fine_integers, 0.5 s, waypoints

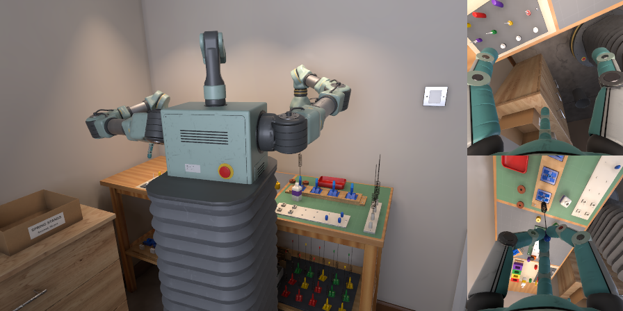R 609 -144 1120, 0 0 -100, -94 34 0, 5, tips 0 -9 144, 11 5 146, -11 4 145. L 374 439 1038, 0 0 -100, 0 -100 0, 142, tips 0 82 147, 71 -41 147, -71 -41 147. Base. Camera -825 -401 1446, 88 37 -30, 37 -93 -5
60886,-14420,111973,-18038,25714,-58,534,0,-874,14394,1091,466,14551,-1061,420,14538,37394,43948,103835,31397,-2,-37,14210,0,8201,14657,7108,-4108,14652,-7109,-4105,14653,0,0,0

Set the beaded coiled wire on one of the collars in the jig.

60869,-14387,110470,-18147,25585,58,126,0,-650,14283,-999,27,13390,1025,73,13366,37418,43993,103806,31406,-2,-19,14210,0,8202,14656,7108,-4109,14652,-7110,-4105,14652,0,6,-4
